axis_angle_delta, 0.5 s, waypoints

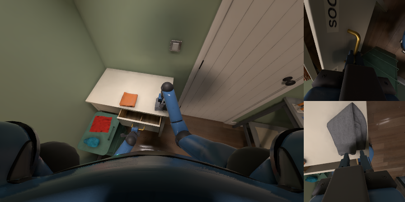R 513 -84 926, 0 0 -100, -18 -98 -1, 34. L 364 144 750, 62 -2 -79, -78 14 -61, 10. Base. Head 1 58. Camera 100 2 1649, 53 1 -85, 2 -100 0

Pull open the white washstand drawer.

right position: 0.0 0.0 0.0; rotation: -0.59 -0.79 0.20 0.4
left position: -10.7 2.1 -0.2; rotation: -0.13 0.96 -0.25 11.4; gripper: 0.0
base: 0.0 0.0 0.0
